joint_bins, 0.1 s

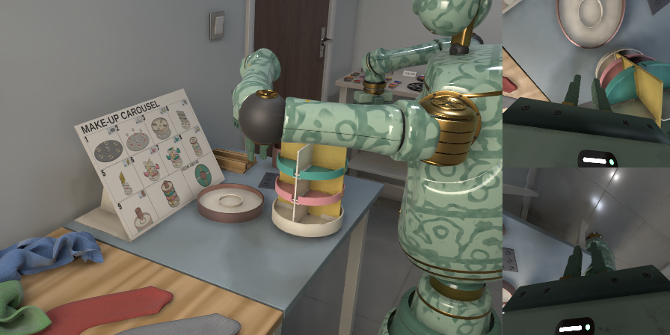R joints 37 96 -34 132 119 -99 -59, 334 -398 920, -2 -1 -100, -78 -63 2, 18. L joints 104 30 -87 100 132 -115 -113, 495 113 979, 0 0 -100, -66 -75 0, 22. Torso joints 270. Base. Camera 33 1161 1440, 38 -84 -40, -90 -43 3

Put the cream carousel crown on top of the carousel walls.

128 128 128 128 128 128 128 41 123 127 125 121 120 136 142 50 128 128 128 128
